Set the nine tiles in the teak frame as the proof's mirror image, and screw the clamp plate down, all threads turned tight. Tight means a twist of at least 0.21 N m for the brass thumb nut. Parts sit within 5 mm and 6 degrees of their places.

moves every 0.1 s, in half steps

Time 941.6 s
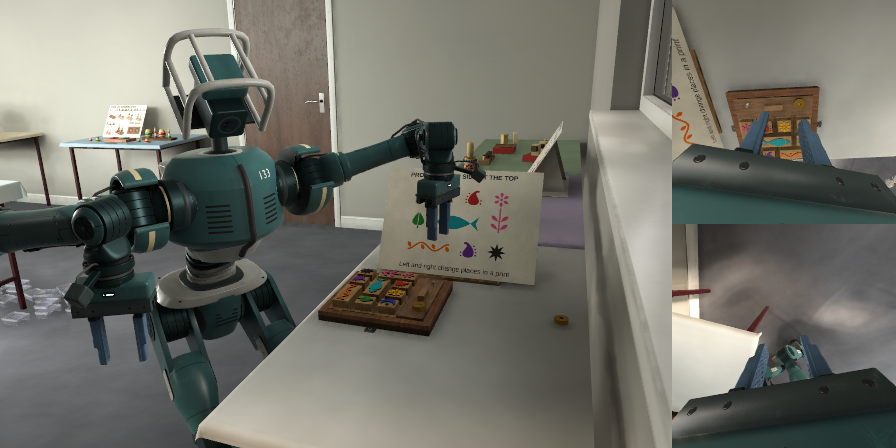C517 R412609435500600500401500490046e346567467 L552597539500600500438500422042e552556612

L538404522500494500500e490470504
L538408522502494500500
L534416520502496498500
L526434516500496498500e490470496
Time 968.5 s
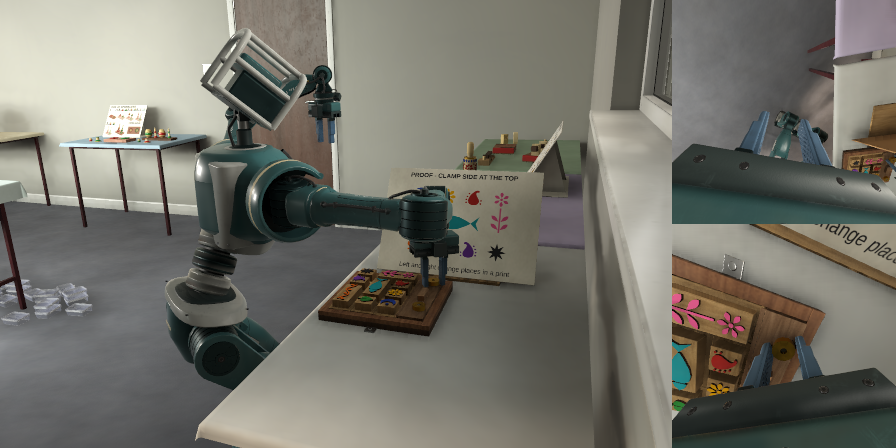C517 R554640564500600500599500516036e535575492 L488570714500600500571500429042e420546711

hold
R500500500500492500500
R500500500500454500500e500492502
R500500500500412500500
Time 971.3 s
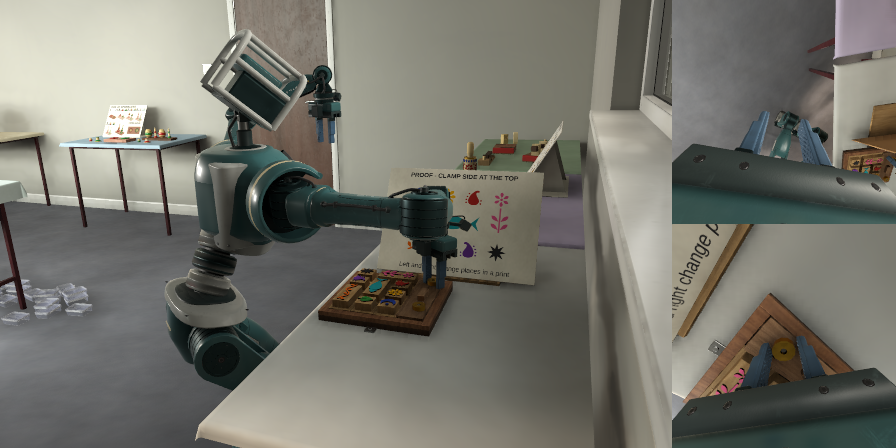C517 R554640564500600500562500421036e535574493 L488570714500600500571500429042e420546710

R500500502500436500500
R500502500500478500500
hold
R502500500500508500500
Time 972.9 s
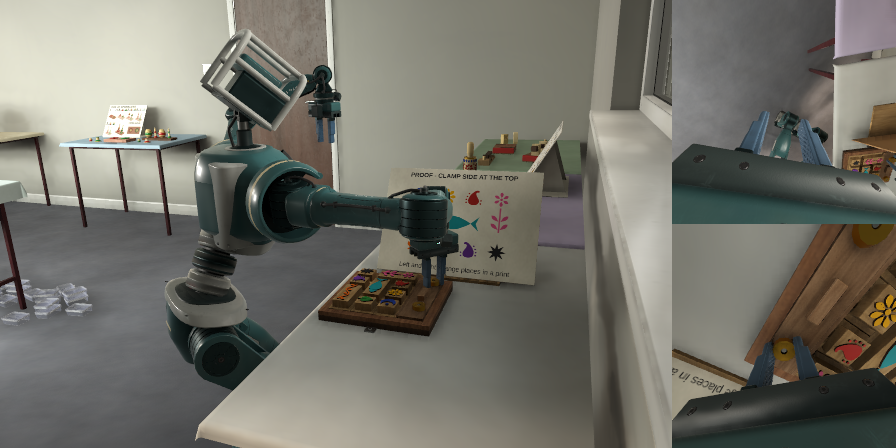C517 R554640564500600500404500473027e535574492 L488570713500600500571500429042e420546710

R502500502498612500500
R502500502500612500500
R502500502500612498500e500496500
R502500502498612498500
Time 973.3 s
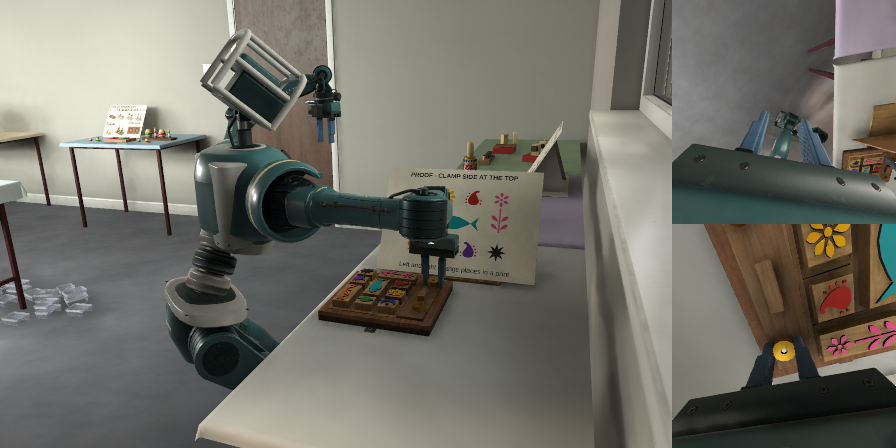C517 R554640564500600500416500555027e535574492 L488570714500600500571500429042e420546711

R502500502498610498500
R502500502500610498500
R504500502500612498500e500496502
R504500502498612498500
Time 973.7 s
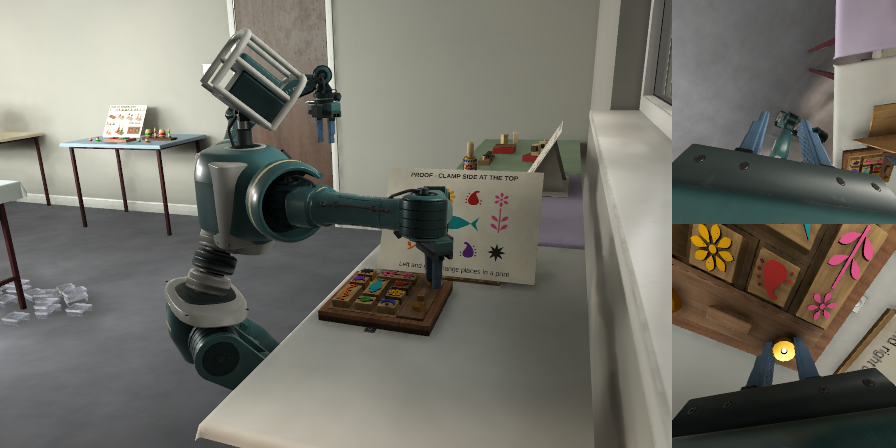C517 R554640564500600500485500599027e535574493 L488570714500600500571500429042e420546710

R504500500498612498500
R504500500498612498500
R504500500498612500500
R504500500498612500500e502498502
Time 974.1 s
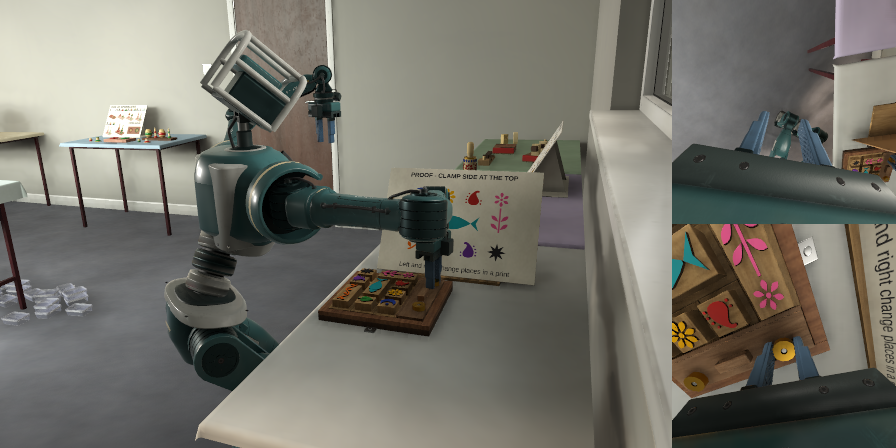C517 R554640564500600501564500577027e535575492 L488570714500600500571500429042e420546710

R502500500498612500500
R502500500498604500500
R502500500498564500500
R502500500498522500500
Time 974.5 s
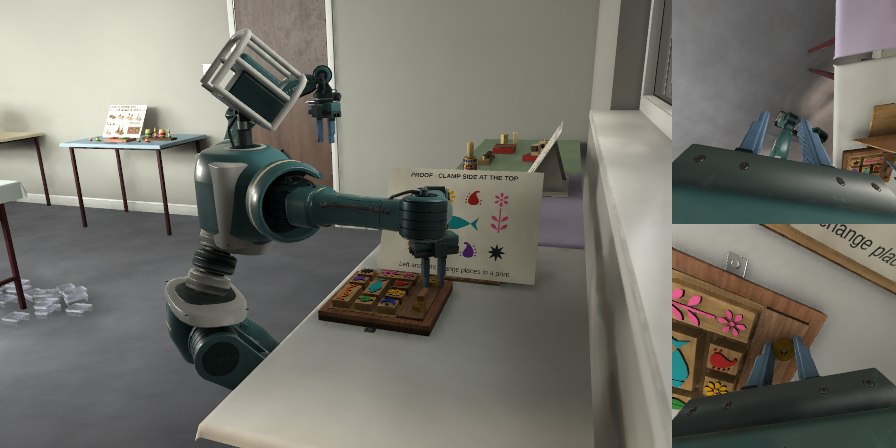C517 R554640564500600501598500518027e535575492 L488570714500600500571500429042e420546711

R502500500498504500500
hold
R502500500498500500510
R502500500498500500509
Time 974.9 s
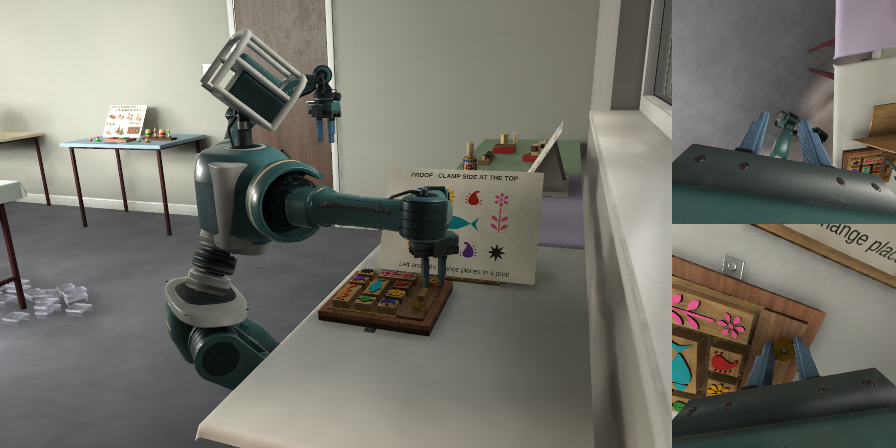C517 R554640564500600500599500516031e535575493 L488570714500600500571500429042e420546710

hold
R500500498500498500500
R500502498500490500500e500492500 Le500502500
R500502500500452500500
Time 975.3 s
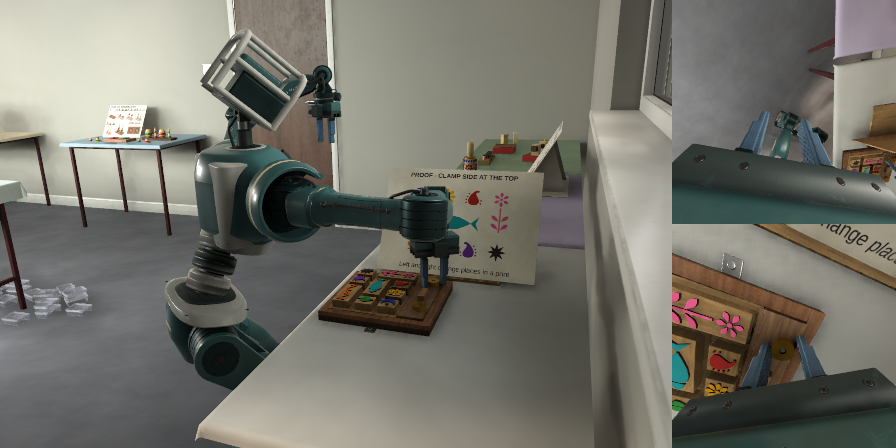C517 R554640564500600500598500519036e535575493 L488570714500600500571500429042e420546711

R500498502500412500500
R500498500500394500500
R500500500500388502500
R498502500500388502500e500496500
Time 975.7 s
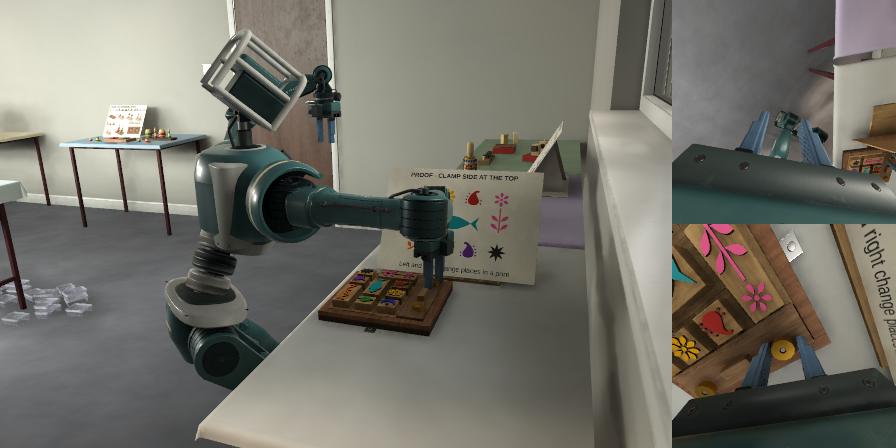C517 R554640564500600500560500580036e536575493 L488570714500600500571500429042e420546710

R500500500500388500500
R500500500502388500500
R500500500502388500500
R500500500500390500500e500496500
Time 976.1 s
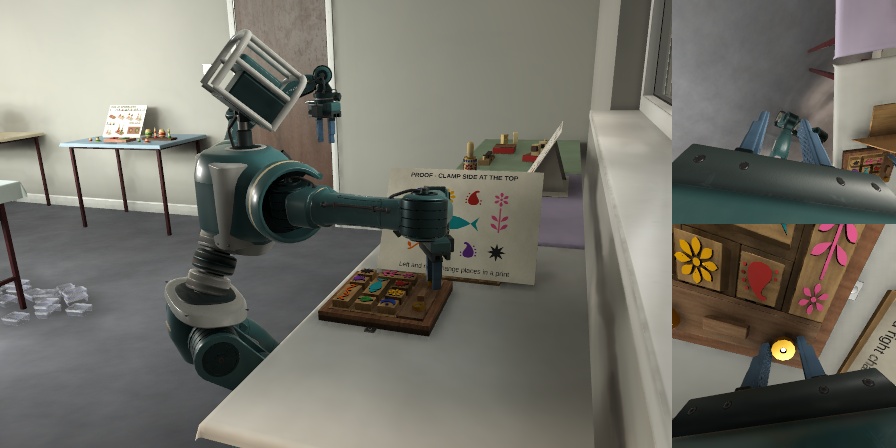C517 R554640564500600500479500598036e535575493 L488570714500600500571500429042e420546710

R500500500500390500500
R500500500500388500500
R500500498500388500500
R500500500500388502500e500494500
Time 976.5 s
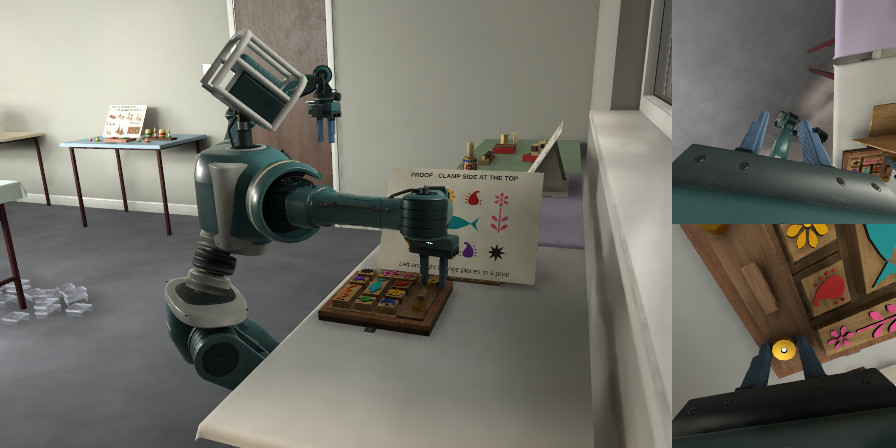C517 R554640564501600500413501549036e535575493 L488570714500600500571500429042e420546710

R500500500500390502500
R502500500502390500500
R500500500502388500500
R500500500500388500500
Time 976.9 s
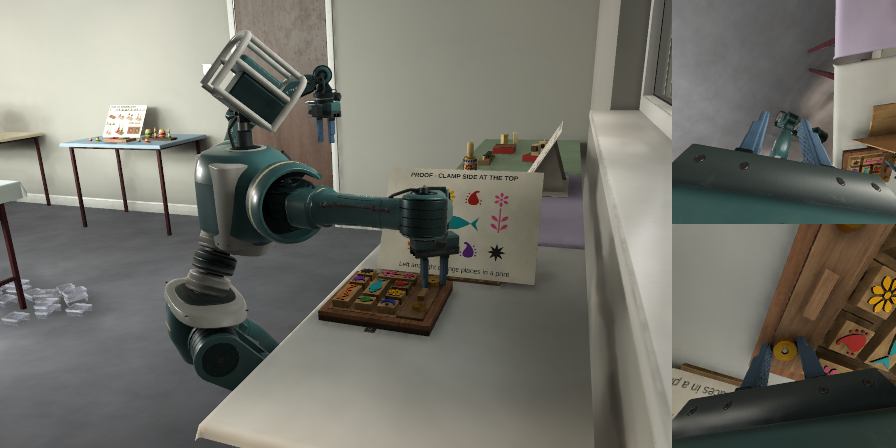C517 R554640564500600500405500468036e535574493 L488570714500600500571500429042e420546710

R500500500500388500500e500494500
R500500500500388500500
R500500500500390500500
R500500500500390502500
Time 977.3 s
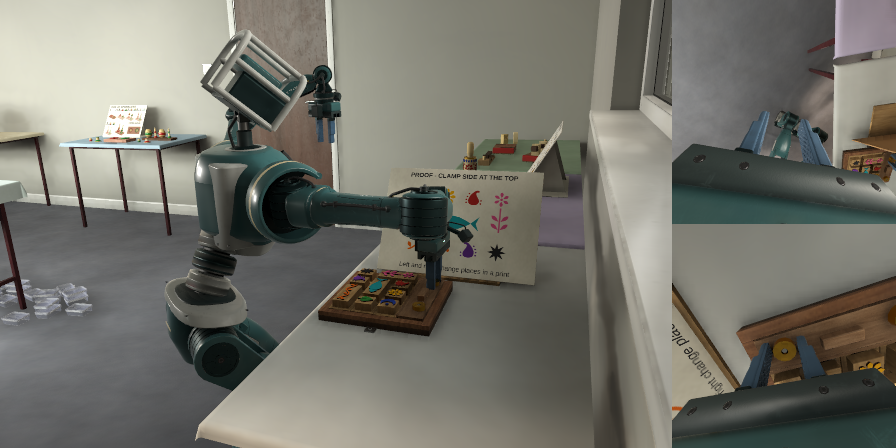C517 R554640564500600500461500408036e535574493 L488570714500600500571500429042e420546710

R500500500500388502500
R500500500500388500500e500492500
R500500500500388500500
R500498502500388500500
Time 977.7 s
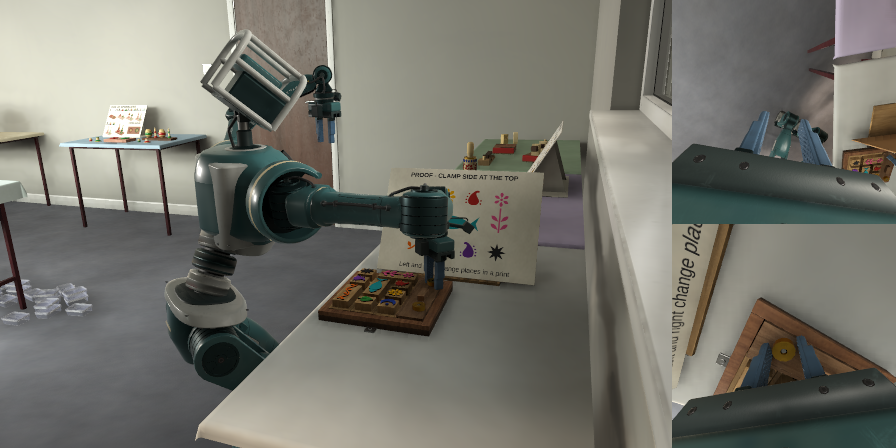C517 R554640564500600500544500410036e536573493 L488570714500600500571500429042e420546710

R500500500500398500482
R500502500500436500500
hold
hold
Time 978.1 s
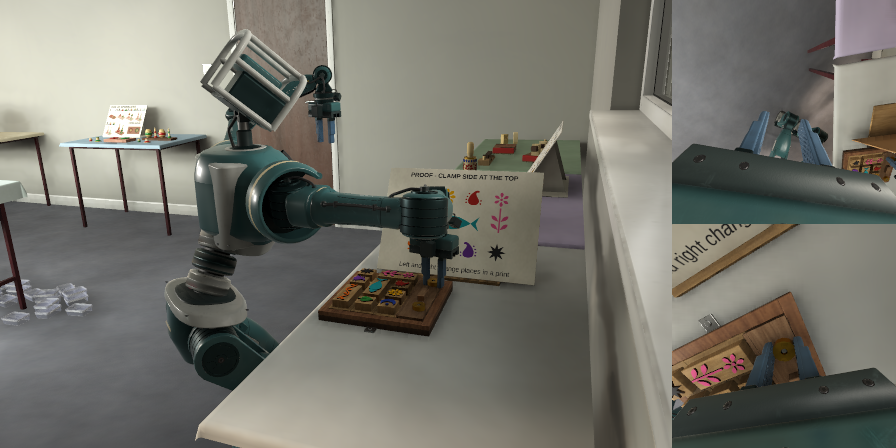C517 R554640564500600500581499442027e536574493 L488570714500600500571500429042e420546710

R500500500500508500500
R500500500500548500500
R500500500500592500500e500496500
R500500500500610500500
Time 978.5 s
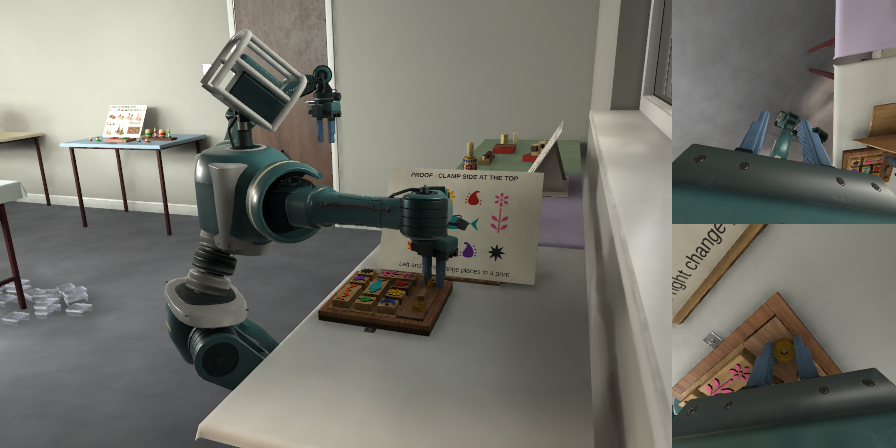C517 R554640564500600500556500417027e536574493 L488570714500600500571500429042e420546710

R500500500500614500500
R500500500500616500500
R500500500500614500500e500494502
R500500500500614500500
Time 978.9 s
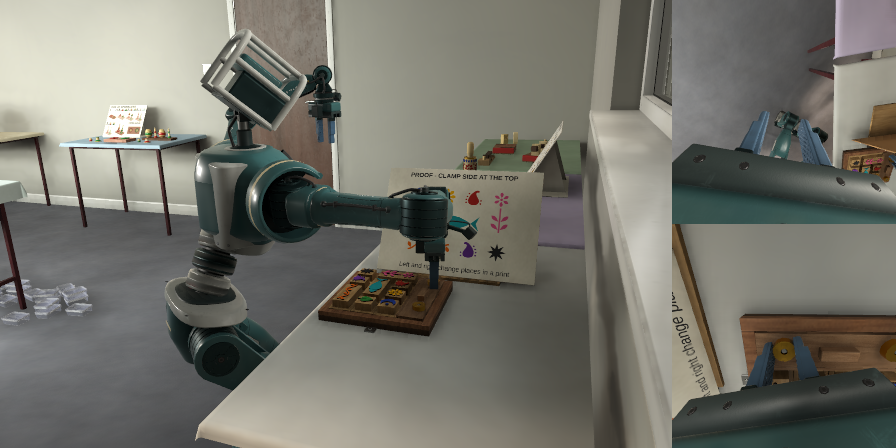C517 R554640564500600500473500404027e535574493 L488570714500600500571500429042e420546711

R500500500498614500500
R500500502498614500500
R500500502498616500500
R500500502498616500500
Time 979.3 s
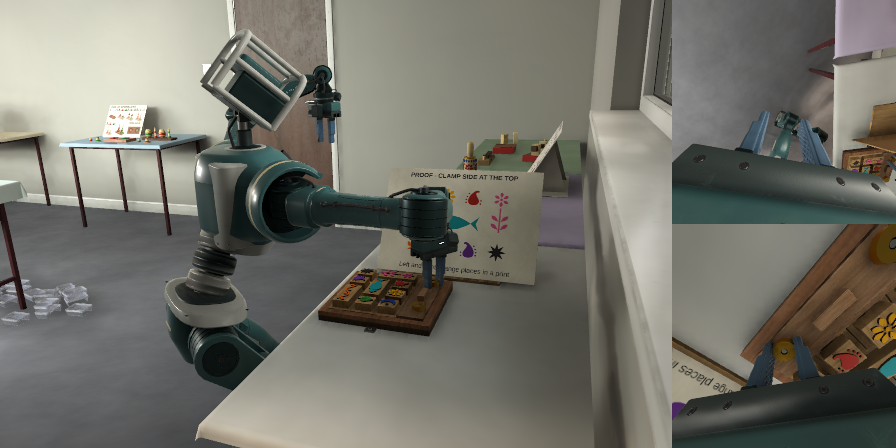C517 R554640564500600500409500459027e535574493 L488570713500600500571500429042e420546710

R502500502500614500500e500496500
R502500502500614498500
R502500502498614498500
R502500502498614498500
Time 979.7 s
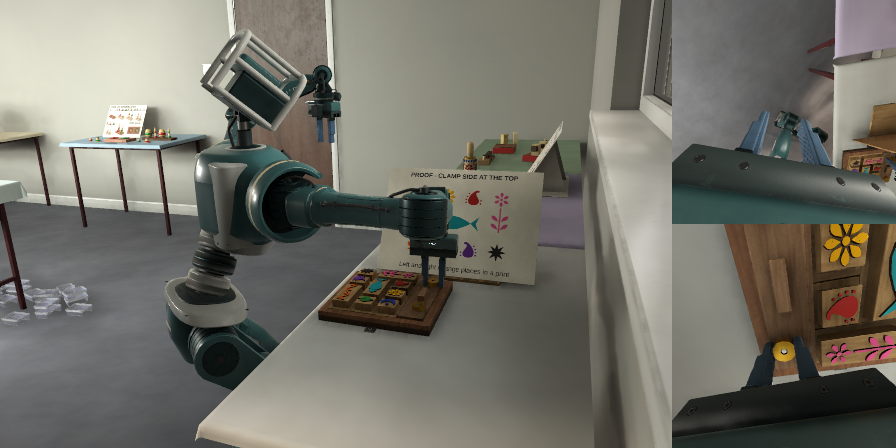C517 R554640564500600500410500543027e535574493 L488570713500600500571500429042e420546710

R502500502500614498500e500498500
R504500502500616498500
R504500502498610498500
R504500502498582498500
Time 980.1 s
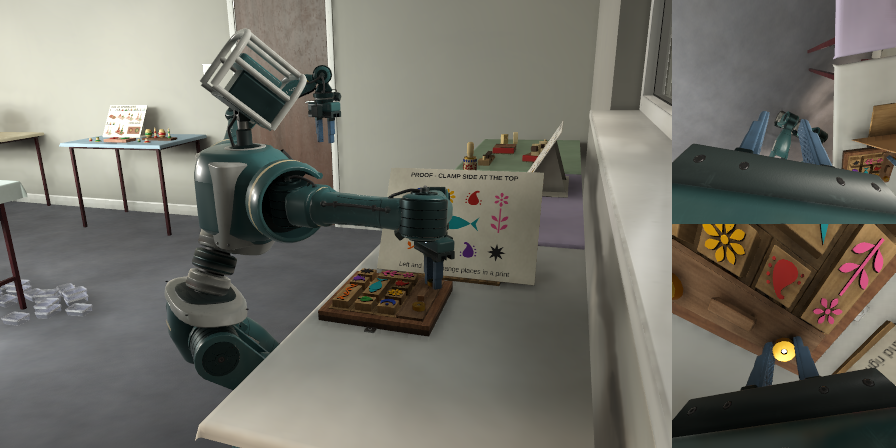C517 R554640564499600500473500596027e535575493 L488570714500600500571500429042e420546711

R504500502498552498500
R504500500498538498500
R504500500498534498500
R504500500498534498500e502494504
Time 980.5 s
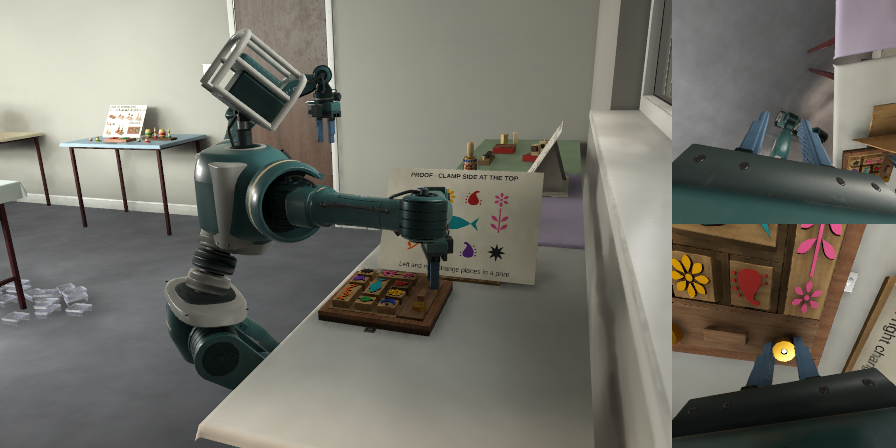C517 R554640564500600500506500600027e535575493 L488570714500600500571500429042e420546711

R504500500498536498500
R504500500498536498500
R504500500498534500500
R504500500498534500500
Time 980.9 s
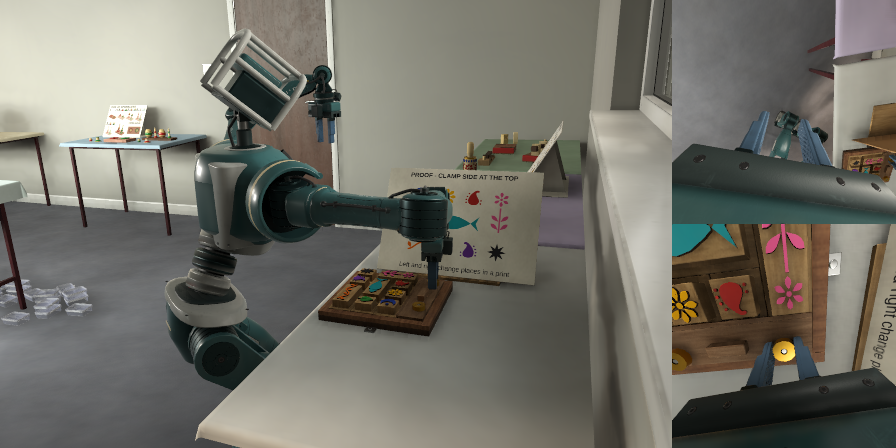C517 R554640564500600500531500595027e535575493 L488570714500600500571500429042e420546711

R504500500498536500500
R504500500498536500500
R504500500498534500500
R504500500498528500500
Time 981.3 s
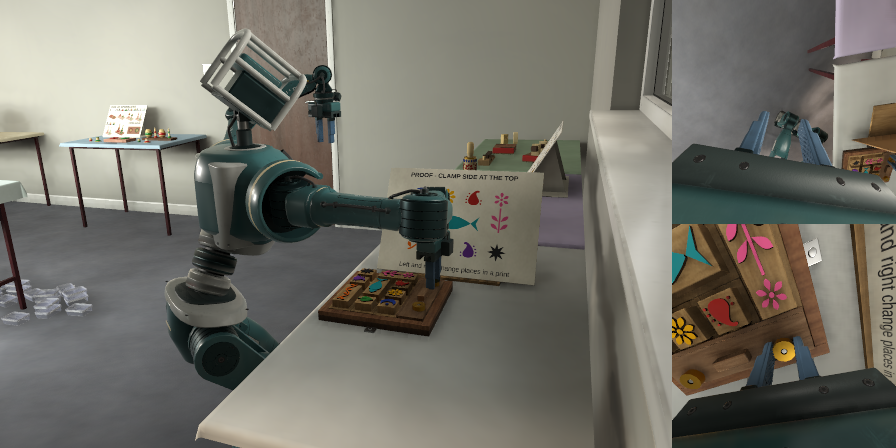C517 R554640564500600500554500584027e535575493 L488570714500600500571500429042e420546711

R500500500500494500500
R500500500500486500500
hold
hold
hold
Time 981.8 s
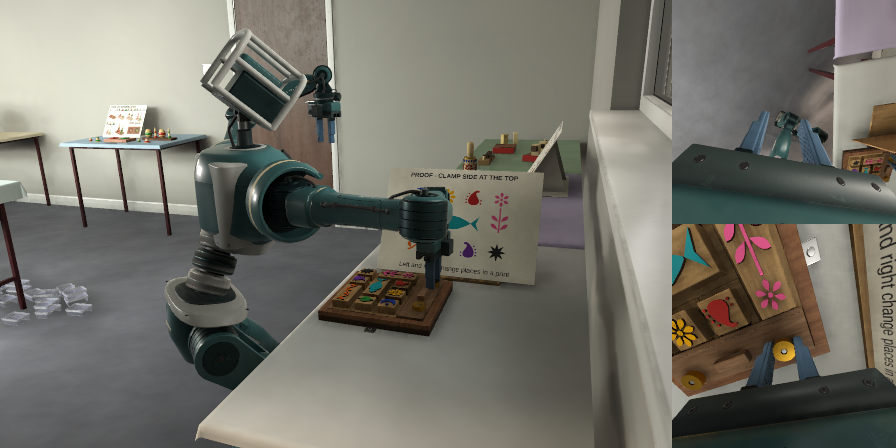C517 R554640564500600500553500585027e535575493 L488570714500600500571500429042e420546711

R500500500500498500515
hold
hold
hold
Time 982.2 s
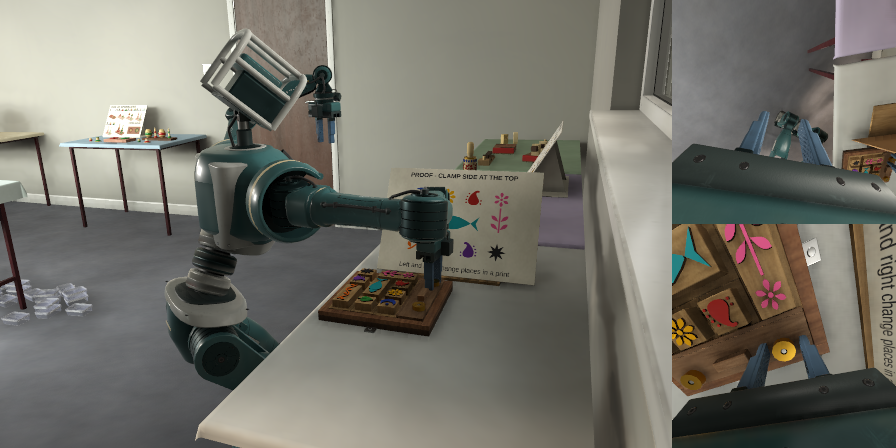C517 R554640564500600500552500585042e535575493 L488570714500600500571500429042e420546711

R500498500
R500490500
R500480500
R500468500
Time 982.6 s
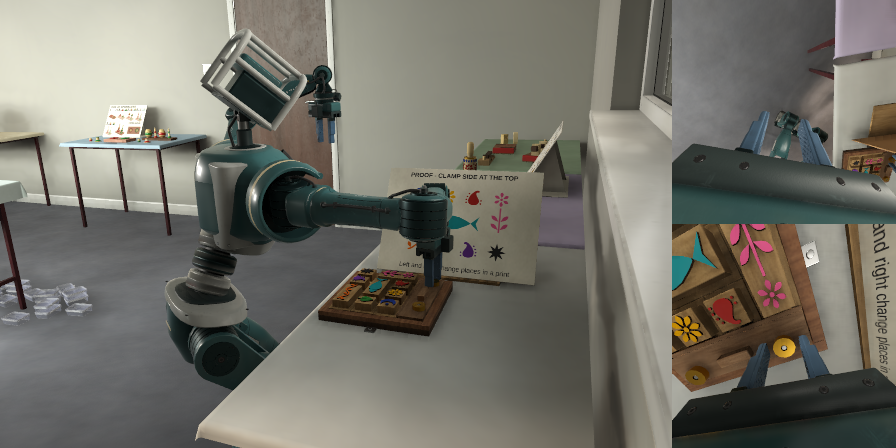C517 R554637564500600500552500585042e535575492 L488570714500600500571500429042e420546711

R500456500500500500540
R500440500500500500540
R496424502500500500540
R482410504500500500540
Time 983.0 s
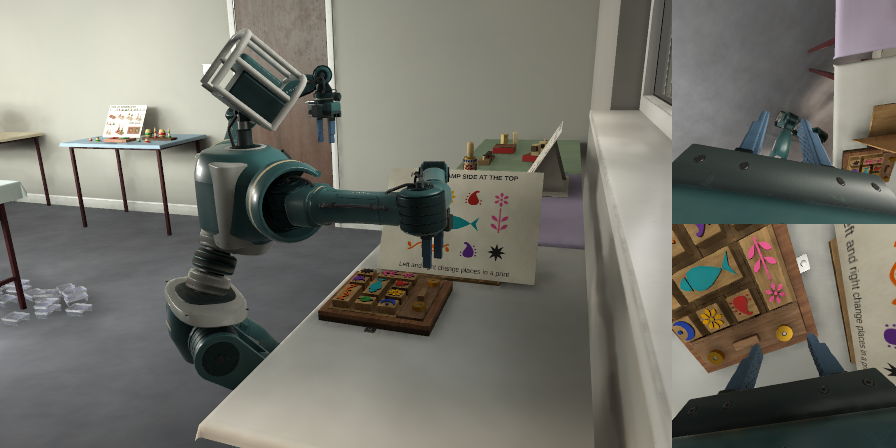C517 R553622564500600501552499585067e535571492 L488570714500600500571500429042e420546711

R466406506500500500540e498466504
R446414510498500500539e500462508
R432426513e502464512
R432442513
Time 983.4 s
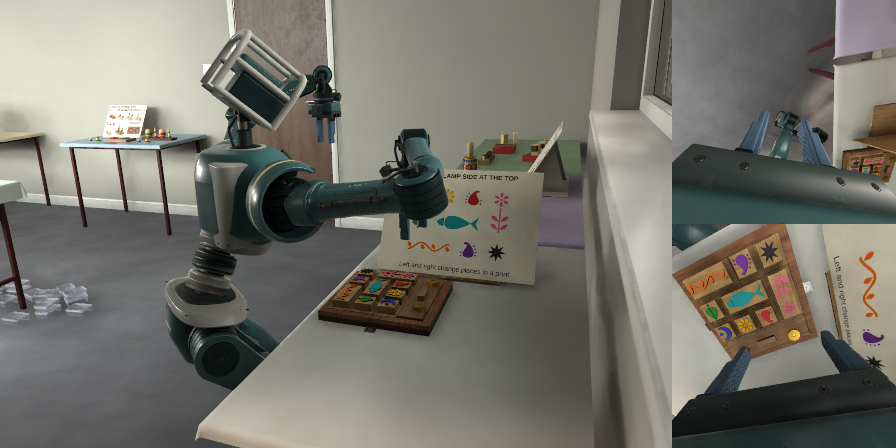C517 R540604567501600500552499585103e534563493 L488570714500600500571500429042e420546711

R440456511500500502500
R456472510
R472484506
R488492502
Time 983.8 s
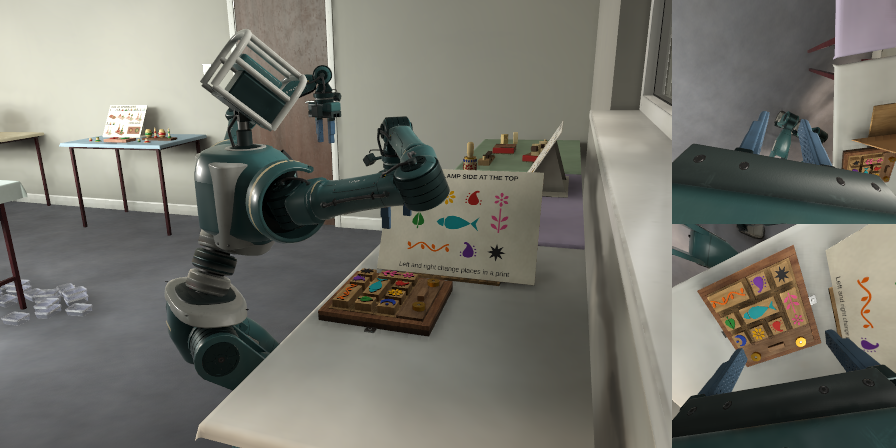C517 R532599568500600500552500585110e535560495 L488570714500600500571500429042e420546711

hold
hold
hold
hold
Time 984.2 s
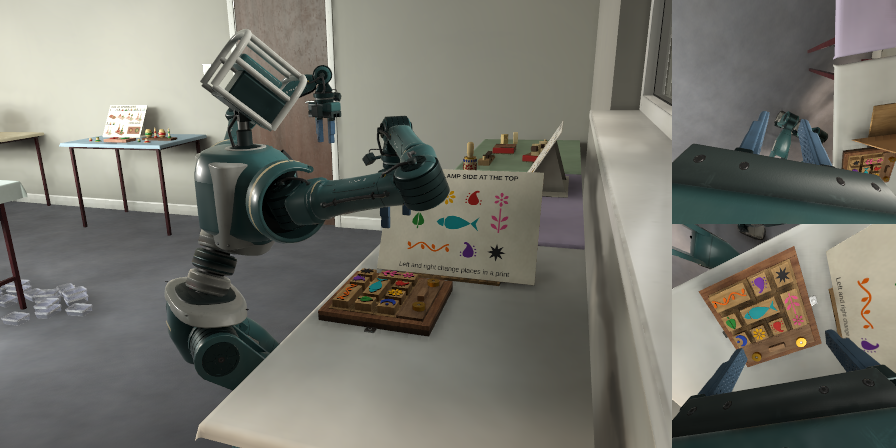C517 R532599568500600500552500585110e535559496 L488570714500600500571500429042e420546711

hold
hold
hold
hold
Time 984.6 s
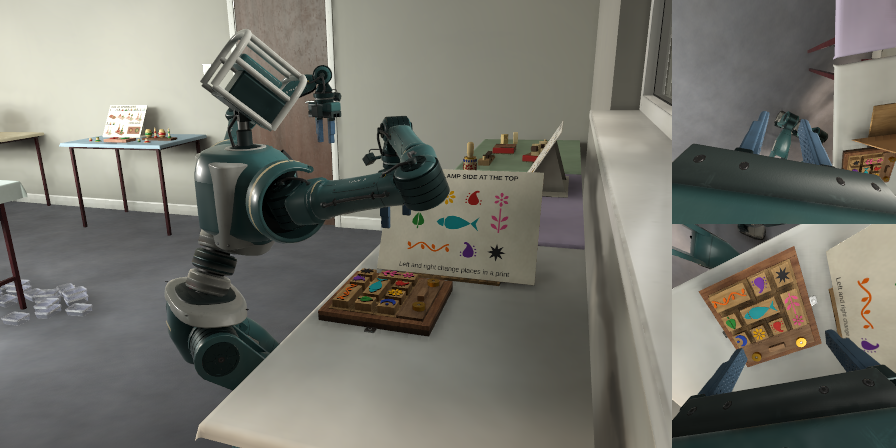C517 R532599568500600500552500585110e535559496 L488570714500600500571500429042e420546711

done
